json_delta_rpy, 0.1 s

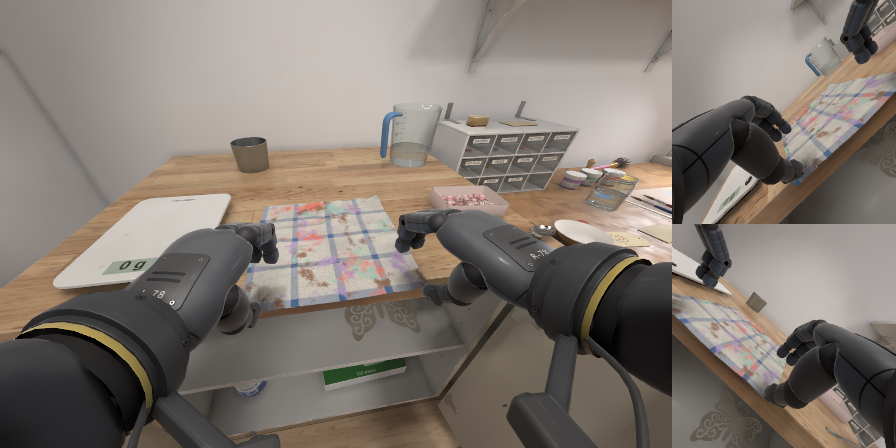R 400 -136 50, 51 10 -85, 84 17 52, 40, tips 17 12 106, 26 68 106, 7 68 106. L 404 45 51, 51 -10 -85, -84 17 -52, 40, tips 17 -12 106, 26 -68 107, 7 -68 107. Head -9 36. Camera 239 -14 235, 80 -12 -58, -15 -99 0

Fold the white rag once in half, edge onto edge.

{"right": {"position": {"x": 0.0, "y": 0.0, "z": -10.0}, "rotation": {"roll": 0.5, "pitch": 0.0, "yaw": 0.0}}, "left": {"position": {"x": -1.1, "y": 0.1, "z": -10.0}}}
